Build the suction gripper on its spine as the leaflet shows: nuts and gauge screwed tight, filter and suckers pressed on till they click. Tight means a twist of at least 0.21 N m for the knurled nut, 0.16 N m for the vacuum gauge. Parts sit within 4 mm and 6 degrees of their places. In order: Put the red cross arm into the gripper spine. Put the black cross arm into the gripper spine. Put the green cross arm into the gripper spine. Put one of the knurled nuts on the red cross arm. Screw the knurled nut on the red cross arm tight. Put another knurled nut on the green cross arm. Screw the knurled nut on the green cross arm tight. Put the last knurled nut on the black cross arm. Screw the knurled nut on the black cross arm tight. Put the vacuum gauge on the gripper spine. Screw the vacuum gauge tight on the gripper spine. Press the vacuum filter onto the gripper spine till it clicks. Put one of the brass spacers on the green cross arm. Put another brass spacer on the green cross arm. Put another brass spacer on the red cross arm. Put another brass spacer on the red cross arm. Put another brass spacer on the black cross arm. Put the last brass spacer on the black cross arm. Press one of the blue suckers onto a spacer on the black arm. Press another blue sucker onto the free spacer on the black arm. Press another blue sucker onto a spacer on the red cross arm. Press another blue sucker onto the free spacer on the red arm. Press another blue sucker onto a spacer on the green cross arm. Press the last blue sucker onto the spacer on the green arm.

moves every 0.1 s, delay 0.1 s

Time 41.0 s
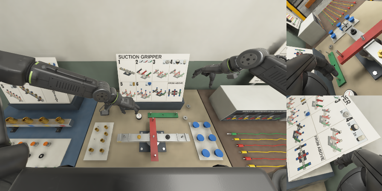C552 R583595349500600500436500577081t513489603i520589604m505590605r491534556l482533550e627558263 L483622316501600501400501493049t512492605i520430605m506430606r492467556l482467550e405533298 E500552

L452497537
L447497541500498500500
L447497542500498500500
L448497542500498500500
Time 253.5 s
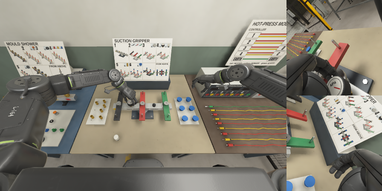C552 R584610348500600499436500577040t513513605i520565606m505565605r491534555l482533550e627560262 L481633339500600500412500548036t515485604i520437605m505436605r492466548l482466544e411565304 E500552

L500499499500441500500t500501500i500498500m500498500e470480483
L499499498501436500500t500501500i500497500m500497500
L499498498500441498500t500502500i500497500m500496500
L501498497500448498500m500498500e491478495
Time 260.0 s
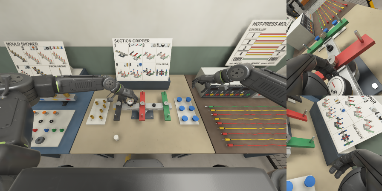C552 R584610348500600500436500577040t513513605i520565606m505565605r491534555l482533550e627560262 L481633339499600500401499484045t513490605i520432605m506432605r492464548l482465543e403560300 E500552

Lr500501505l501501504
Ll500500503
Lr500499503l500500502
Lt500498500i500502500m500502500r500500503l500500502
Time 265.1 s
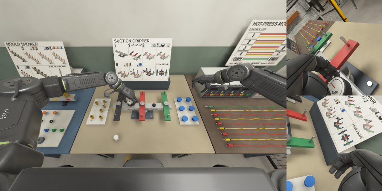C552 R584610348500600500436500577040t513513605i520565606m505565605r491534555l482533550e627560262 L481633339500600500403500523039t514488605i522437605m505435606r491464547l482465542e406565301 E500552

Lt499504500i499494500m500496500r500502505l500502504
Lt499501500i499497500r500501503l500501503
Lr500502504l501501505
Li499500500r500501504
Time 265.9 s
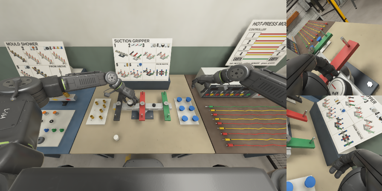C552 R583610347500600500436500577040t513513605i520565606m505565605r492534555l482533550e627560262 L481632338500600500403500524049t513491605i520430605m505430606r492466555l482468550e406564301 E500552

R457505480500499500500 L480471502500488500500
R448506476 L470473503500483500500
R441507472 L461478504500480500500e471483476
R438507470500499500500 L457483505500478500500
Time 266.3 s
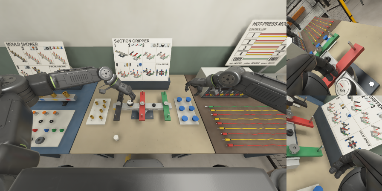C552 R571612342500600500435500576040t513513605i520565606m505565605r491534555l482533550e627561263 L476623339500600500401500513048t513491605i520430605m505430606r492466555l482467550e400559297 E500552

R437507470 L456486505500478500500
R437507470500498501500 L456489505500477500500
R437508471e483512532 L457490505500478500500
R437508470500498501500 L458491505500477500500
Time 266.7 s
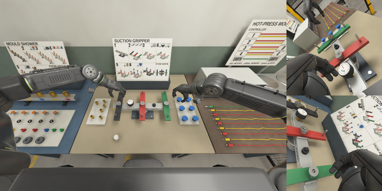C552 R550615332500600500435501576040t513513605i520565606m505565605r492534555l482533550e624564269 L462617341500600500401500487048t513491605i520430605m505430606r492466555l482467550e390555288 E500552

R437508470 L458492505500477500500
R438508470500499500500 L458493505500477500500
R438508470500499500500 L458492505500478500500e486494475
R438508470 L457492505500478500500
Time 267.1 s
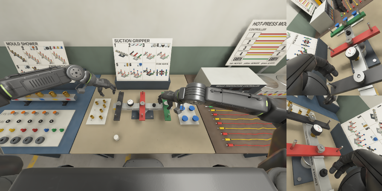C552 R529617323500600500433500575040t513513605i520565606m505565605r492534555l482533550e616569281 L448615344500600500408500461048t513491605i520430605m505430606r492466555l482467550e383554278 E500552

R437507470500498501500 L457491505500478501500
R437507470e443520541 L457492505500478501500
R437507470e437506543 L459491505500480501500
R438508470501499500500e432491544 L462493504500482500500
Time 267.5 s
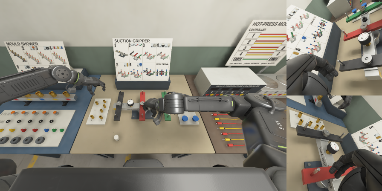C552 R508620313500600499432500574040t513513605i520565606m505565605r491534555l482533550e600578295 L434612346500600500421500439048t513491605i520430605m505430606r492466555l482467550e379553270 E500552

R439508470501498500500e426482540 L468493503500486500500
R439508470e421477534 L475495502500489500500
R440511471e418475526 L483496501500493501500
R441515471500499500500e417475518
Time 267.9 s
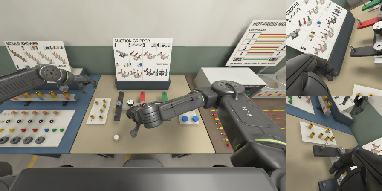C552 R487623304500600500431500573040t513513605i520565606m505565605r492534555l482533550e576574309 L422610347501600500433500426048t513491605i520430605m505430606r492466555l482467550e377553264 E500552

R446524473e423485508
R452533476500498500500e438513496 L500499499
R463540481e461540487
R475542487e483557481
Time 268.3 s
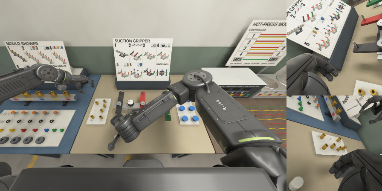C552 R468631295501600500430501572040t513513605i520565606m505565605r491534555l482533550e550570313 L420610348500600500435500424048t513491605i520430605m505430606r492466555l482467550e377553263 E500552

R487539492e498557479
R495532496e504545482
R500523498
hold
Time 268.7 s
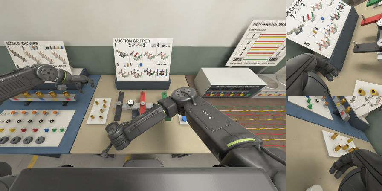C552 R461644292501600500430501571040t513513605i520565606m505565605r492534555l482533550e546587307 L420610348500600500435500424048t513491605i520430605m505430606r492466555l482467550e377553263 E500552

hold
R501501499
hold
hold
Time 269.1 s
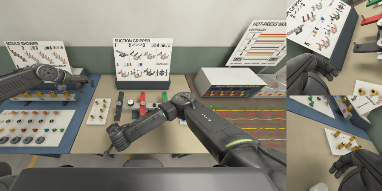C552 R461647292501600500430500571040t513513605i520565606m505565605r492534555l482533550e546590306 L420610348500600500435500424048t513491605i520430605m505430606r492466555l482467550e377553263 E500552

hold
L502499499
R503499500 L503498499
hold
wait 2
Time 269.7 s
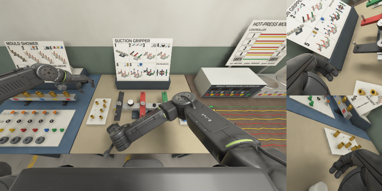C552 R462647292500600500430500571040t513513605i520565606m505565605r491534555l482533550e547590306 L420610348500600500435500424048t513491605i520430605m505430606r492466555l482467550e377553264 E500552

R501500499 L502499498
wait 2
R502505498500500501500 L501499499
R502510497
R502517497
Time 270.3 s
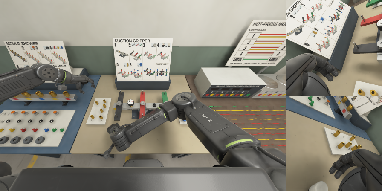C552 R462648292500600500430500571040t513513605i520565606m505565605r491534555l482533550e547590306 L420610348500600500435500424048t513491605i520430605m505430606r492466555l482467550e377553263 E500552

R502520498t500503500i500497500m500498500
R502520498t500505500i500495500m500496500
R502516499t500505500i500494500m500496500
R501510499t500505500i500494500m500496500
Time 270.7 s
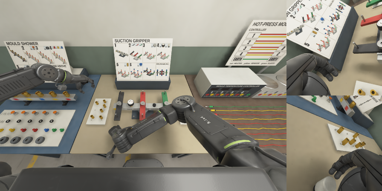C552 R462654292500600500430500571034t513516605i520562606m505562605r492534555l482533550e548594304 L420610348500600500435500424048t513491605i520430605m505430606r492466555l482467550e377553264 E500552

Rt500504500i500494500m500496500
Rt500504500i500494500m500496500
Rt500504500i500494500m500496500
Rt500500499i500499500m500496501
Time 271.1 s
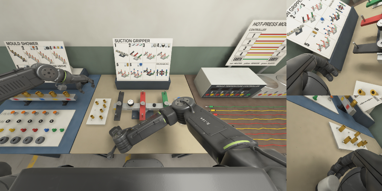C552 R462656292500600500430500571024t513520605i520556606m505558605r492534555l482533550e548595303 L420610348500600500435500424048t513491605i520430605m505430606r492466555l482467550e377553264 E500552

Rm500496500
Rt500505499i499496499m500499500
Rt501511498i499493498m500498498r500500499l500500499
Rt501514497i499492498m500497498r500500497l500500498
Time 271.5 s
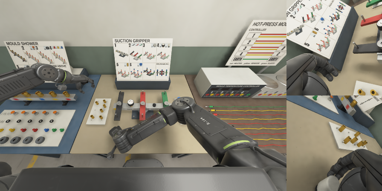C552 R462656292500600500430500571023t512519604i520555606m505556606r492534555l482533550e548595303 L420610348500600500435500424048t513491605i520430605m505430606r492466555l482467550e377553264 E500552

hold
R501495499t501512498m500496499l501500498
R501488499r500500498l501500498e499491505
R501477499r500500498
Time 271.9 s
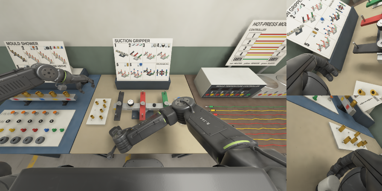C552 R462656292500600500430500571022t512521604i521554606m506556605r492534553l482533547e548595303 L420610348500600500435500424048t513491605i520430605m505430606r492466555l482467550e377553264 E500552

R501465499
R501454499t502512497m499495498r500500498l500500498
R501444499i498492498r500500498e496464517
R504438502t502514496i498491497m500494497r500500498l500500498e495444523
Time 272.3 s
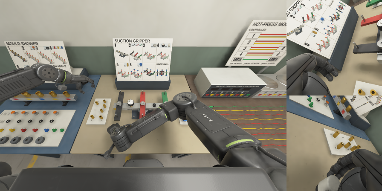C552 R462644292499600500430500571021t512521605i521554606m505556605r492534550l482533545e548590306 L420610348500600500435500424048t513491605i520430605m505430606r492466555l482467550e377553264 E500552

R510436506t502515496i498490497r500501498e498425525
R521441515t502516496m500494498l500501499e511413522
R533450524l500501499e530420515
R543463532r500501499e548440507
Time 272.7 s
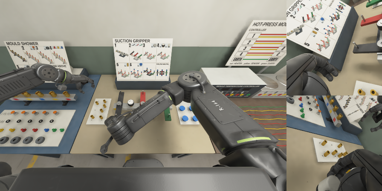C552 R466624295499600500430499571021t512521605i520554606m505555605r492535548l482534544e548569313 L420610348500600500435500424048t513491605i520430605m505430606r492466555l482467550e377553263 E500552

R550475538e561461499
R553486541e567480493
R554493542e570490488
R554497542e567494483
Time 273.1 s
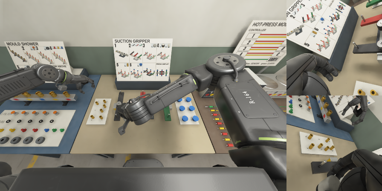C552 R482616307499600500430499571021t512521605i520554606m505555605r492535548l482534543e566553314 L420610348500600500435500424048t513491605i520430605m505430606r492466555l482467550e377552264 E500552

R554498543
R554500542
R554500542
R554502542
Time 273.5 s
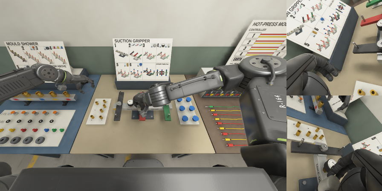C552 R499615322499600500430500571021t512521605i520554606m505555605r492535548l482534543e587551308 L420610348500600500435500424048t513491605i520430605m505430606r492466555l482467550e377553263 E500552

R553507541
R547514536e528497481
R538521529e516504488
R526524520
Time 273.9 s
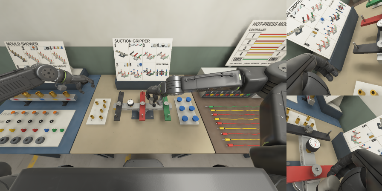C552 R516619335499600500429500571021t512521605i520554606m505555605r492535548l482534543e601550300 L420610348500600500435500424048t513491605i520430605m505430606r492466555l482467550e376553263 E500552

R514524510
R506518504
hold
hold
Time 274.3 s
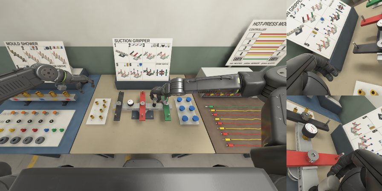C552 R521626339500600500430500571021t512521605i520554606m505555605r492535548l482534543e603553298 L420610348500600500435500424048t513491605i520430605m505430606r492466555l482467550e376553263 E500552

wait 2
R500500498
R500500497
R500501496
R500503496
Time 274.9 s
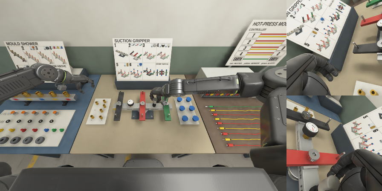C552 R521626339500600500430500571021t512521605i520554606m505555605r492535548l482534543e603554298 L420610348500600500435500424048t513491605i520430605m505430606r492466555l482467550e377553263 E500552

R500505497
R500506498
R501506499
R501506499
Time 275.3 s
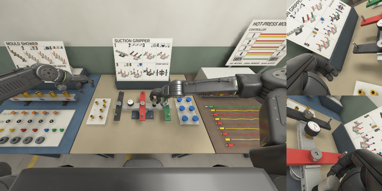C552 R520628338500600500430500571021t512521605i520554606m505555605r492535548l482534543e603555298 L420610348500600500435500424048t513491605i520430605m505430606r492466555l482467550e377553263 E500552

R501506499
R501506499
R501507499
R501506499
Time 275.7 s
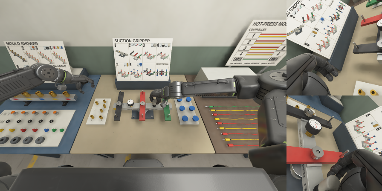C552 R521630338500600500430500571021t512521605i520554606m505555605r492535548l482534543e603556298 L420610348500600500435500424048t513491605i520430605m505430606r492466555l482467550e377553263 E500552

R501505499
hold
R501503498
hold
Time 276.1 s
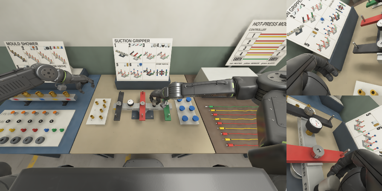C552 R521631339500600500430499571021t512521604i520554606m505556605r492535548l482534543e602557299 L420610348500600500435500424048t513491605i520430605m505430606r492466555l482467550e377553263 E500552

R501500498
hold
hold
R501500498
hold
hold
R501499497
R501497497
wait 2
R500498498
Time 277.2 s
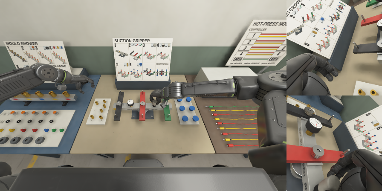C552 R521631338500600500430500571021t512522604i520555606m505556605r492535548l482534543e603557298 L420610347500600500435500424048t513491605i520430605m505430606r492466555l482467550e377553263 E500552

hold
R500498498500499500500
hold
hold
hold
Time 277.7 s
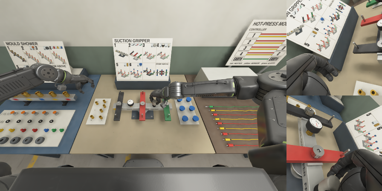C552 R521631338500600500429500571021t512522605i520555606m505556605r492535548l482534543e602557298 L420610347500600500435500424048t513491605i520430605m505430606r492466555l482467550e376553263 E500552

Rt502511497i499492498m500495498l500501500 L502506501t500498500i500503500m500503500
R500499498t501504499i500497499m500498499l500501500 L503513504500501500500t500492500i500508500m500509500
Rt500499500i500501500m500501500l500499500 L505524508t500490500i500510500m501505500
Rt500499500i500501500m500501500l500499500 L507533511500502500500t500496500i500505500m501506500
Rt500498500i500502500m500502500 L508543515501503500500t500496500i500504500m500504500
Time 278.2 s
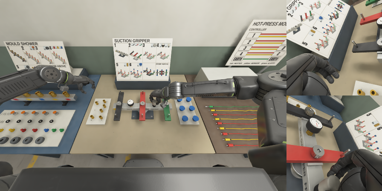C552 R521631338500600500429500571023t512521605i520556606m505557605r492535548l482535543e602557298 L421613349500600499435500424036t513485605i520437605m505437606r492466555l482467550e377553265 E500552

R501498498t501500500i499500500m500499500 L509550518501504500500t500498499m500503499
R501492499t500497500i500503500m500503500 L510555519501504500500t500491498i500505499m500505498r500500498l500500499
R502484499t500492500i500509500m500509500r500499503l500500501 L510556517501504500500t500499500i500501500m500502500r500500501l501500500e520522533
R506474500500501500500t500493500m500510499l501499504 L508551514501503500500t500495499i500503499m500503499r500500499l500500499
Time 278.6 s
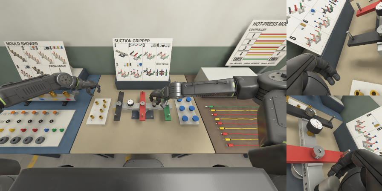C552 R521630338500600500429500571026t512520605i520557606m505559606r492535548l482534543e603557298 L423629355500600499432500427026t513480604i520441605m505441605r492466555l482467550e382558275 E500552

R514469501i500506499m500504500r500498504l500500504 L506544510t500503501i500498501m500498501r500500501l500500501
R529469503500501500500t501499500r500499505l500499502 L504534505501501501500i500498500
R544473505500502500500i500500499l500500501 L502525501501501501500m500498501
R555479506500502500500l500500501e531484466 L502514500
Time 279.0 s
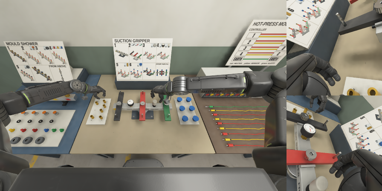C552 R524621339500600500430500571041t512513605i520566605m505567605r492533552l482534547e606551295 L425645359500600499430500429026t513479604i520441605m505441605r492466555l482467550e387566282 E500552

R561483507500503500500r500500501l501499502e532488462
R563487508r500500501l501499502e529494462 L501501499
R564489509500503500500l500500501e526498462
R564490509500503500500l500500501
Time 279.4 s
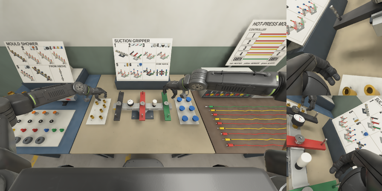C552 R543615342500600500432500573040t513513605i520565605m505566605r492533555l482532549e617547283 L426649360500600500429500430027t513481605i520441605m505441605r492466556l482467550e388568283 E500552

R564491508
R563491508500503499500
R560492507
R553492507500502499500
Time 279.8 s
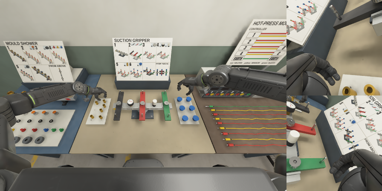C552 R565611345499600500434499575040t513513605i520565605m505566605r492533555l482532550e624548270 L425648359500600500429500429027t513481605i520440605m505441605r492466556l482467550e388567283 E500552

R545493506
R534494504500501500500e503499492
R525496503500501500500e502498495
R515497501
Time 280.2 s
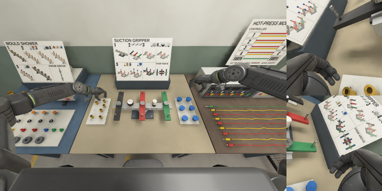C552 R580609347500600500435500576040t513513605i520565605m505566605r492533555l482532550e627550264 L425648360500600500429500429027t513481605i520440605m505441605r492466556l482467550e388568283 E500552

R507499500
hold
hold
hold
hold
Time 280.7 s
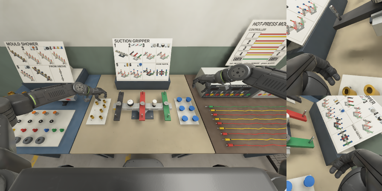C552 R584610348500600500436500577040t513513605i520565605m505566605r492533555l482532550e627550263 L425649359500600500429500429027t513481605i520440605m505441605r492466556l482467550e388568283 E500552

hold
R498499498 L499499499
hold
hold
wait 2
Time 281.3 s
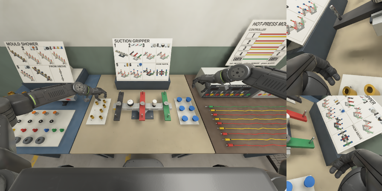C552 R584610347500600500436500577040t513513605i520565605m505566605r492533555l482532550e627550263 L425649360500600500429500429027t513481605i520440605m505441605r492466556l482467550e388568283 E500552

L500504499
L501509499
L501515498
L502518498t500496500i500502500m500503500
L501517498500500499500t500494500i500504500m500505500
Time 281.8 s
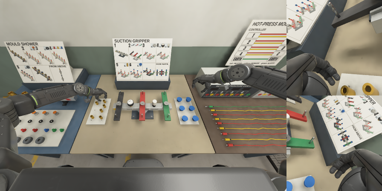C552 R584610347500600500436500577040t513513605i520565605m505566605r492533555l482532550e627550263 L425652360500600500429500430027t513481605i520440605m505441605r492466556l482467550e389570284 E500552

L500513499m500505500
L500508499t500495500i500504500m500505500
L500504498500500500500t500496500i500504500m500505500
Lt500496500i500504500m500505500
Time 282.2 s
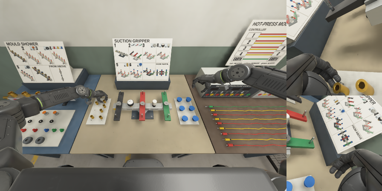C552 R584610347500600500436500577040t513513605i520565605m505566605r492533555l482532550e627550263 L426657359501600500429500430017t513475605i520445605m505446605r492466556l482467550e390573284 E500552

Lt499500500i500504500m500501500
Li500504500
Lt500495499i500501500m500503499
Lt501488497i499502499m500506498r500500498l500500498
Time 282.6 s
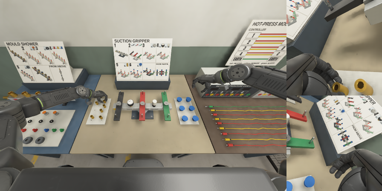C552 R584610347500600500436500577040t513513605i520565605m505566605r492533555l482532550e627550263 L426657359500600500429500430014t513475605i520448605m505448606r492466556l482467550e390573284 E500552

Lt502486496i499503499m499506498l501500498
Lt501488496r500500497
Li499505498m499507497l501499498
L500495500i499506498m500507497r500500498l501500498
